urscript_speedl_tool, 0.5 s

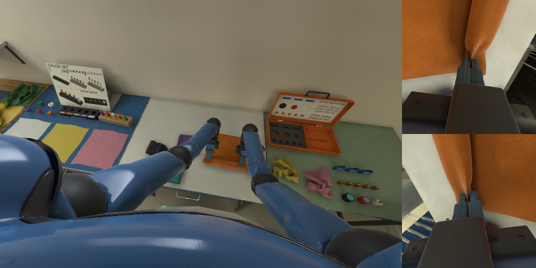R 238 855 328, -8 88 -46, 15 47 87, 6. L 50 855 367, -8 88 -46, -15 -47 -87, 4. Base. Head 10 58. Camera 1688, 0 85 53, 100 0 0

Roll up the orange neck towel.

speedl(in_tool([-0.001, 0.023, -0.015, -0.17, 0.04, 0.00]), a=5) # right
rq_move(173) # right
speedl(in_tool([-0.002, -0.025, -0.013, 0.16, 0.04, 0.00]), a=5) # left
rq_move(170) # left
set_base([0.000, 0.000, 0.000])
set_head([0.00, 0.00])
